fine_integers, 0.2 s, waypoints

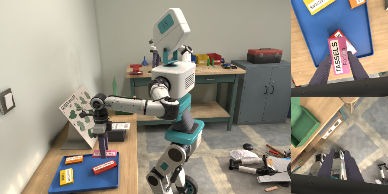R 337 -291 314, 10 11 -99, -34 -93 -14, 28. L 122 629 111, 0 1 -100, 51 -86 -1, 46. Base. Camera -471 1220 698, 48 -80 -36, -86 -51 -3
33686,-29142,31436,-29689,5314,-1248,2800,12240,62856,11107,-30171,-8311,-28,4589,0,0,0

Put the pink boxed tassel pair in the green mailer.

33687,-29141,31454,-29662,5306,-1247,2800,15047,58191,11507,-30275,-8317,-10,3590,5,2,2
